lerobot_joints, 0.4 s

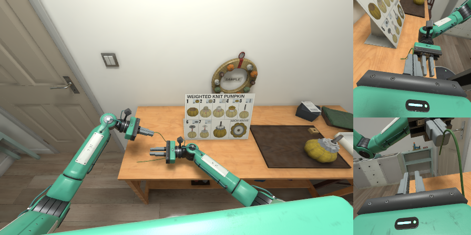R joints 14 17 -43 86 -61 46 -98, 493 81 124, 9 99 5, 100 -9 0, 14. L joints 26 26 -27 93 -88 79 -67, 560 78 195, -9 -89 -45, -99 10 0, 1. Torso joints 771. Base. Camera 133 -9 762, 68 -7 -73, -11 -99 0
{"right_j1.pos": 14.4, "right_j2.pos": 16.7, "right_j3.pos": -42.6, "right_j4.pos": 86.1, "right_j5.pos": -60.6, "right_j6.pos": 46.1, "right_j7.pos": -97.9, "right_grip.pos": 13, "left_j1.pos": 26.1, "left_j2.pos": 25.5, "left_j3.pos": -27.0, "left_j4.pos": 93.0, "left_j5.pos": -87.6, "left_j6.pos": 79.0, "left_j7.pos": -67.1, "left_grip.pos": 1, "t1.pos": 771.1, "forward.pos": 0.0, "left.pos": 0.0, "turn_left.pos": 0.0}

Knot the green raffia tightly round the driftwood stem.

{"right_j1.pos": 16.2, "right_j2.pos": 12.6, "right_j3.pos": -44.0, "right_j4.pos": 81.8, "right_j5.pos": -61.7, "right_j6.pos": 45.2, "right_j7.pos": -98.9, "right_grip.pos": 13, "left_j1.pos": 25.5, "left_j2.pos": 25.6, "left_j3.pos": -26.6, "left_j4.pos": 93.1, "left_j5.pos": -86.5, "left_j6.pos": 79.2, "left_j7.pos": -68.0, "left_grip.pos": 0, "t1.pos": 771.1, "forward.pos": -0.1, "left.pos": -0.1, "turn_left.pos": 0.0}
